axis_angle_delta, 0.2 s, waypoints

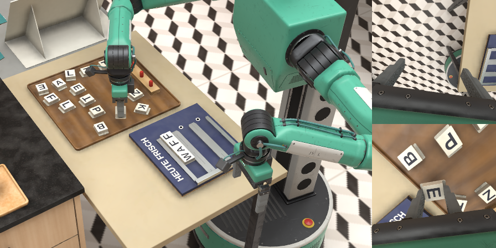R 583 -57 63, 0 1 -100, -34 -94 -1, 37. L 453 530 252, -1 0 -100, 0 -100 0, 110. Base. Camera 1032 1350 1421, -32 -65 -69, -91 40 4

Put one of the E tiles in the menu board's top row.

right position: -1.5 1.5 0.4; rotation: 0.00 0.00 1.00 19.0; gripper: 2.8
left position: 0.0 0.0 0.0
base: 0.0 0.0 0.0
